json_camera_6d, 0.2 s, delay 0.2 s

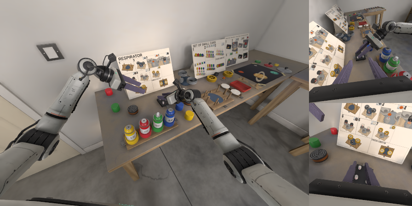R 49 -47 718, -52 -4 85, 77 -45 45, 32. L -78 -86 575, 72 21 66, 41 64 -65, 63. Base. Head 6 45. Camera 532, 0 -71 -71
{"right": {"position": [0.049, -0.047, 0.718], "rotation": [-0.365, -0.892, -0.267, 0.774, -0.450, 0.445], "gripper": 0.032}, "left": {"position": [-0.078, -0.086, 0.575], "rotation": [0.560, -0.737, -0.379, 0.408, 0.643, -0.648], "gripper": 0.063}, "base": [0.000, 0.000, 0.000], "head": [0.102, 0.783]}

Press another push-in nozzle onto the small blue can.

{"right": {"position": [0.041, -0.038, 0.740], "rotation": [-0.365, -0.892, -0.266, 0.774, -0.450, 0.446], "gripper": 0.000}, "left": {"position": [-0.078, -0.086, 0.575], "rotation": [0.560, -0.737, -0.379, 0.408, 0.643, -0.648], "gripper": 0.063}, "base": [0.000, 0.000, 0.000], "head": [0.101, 0.782]}
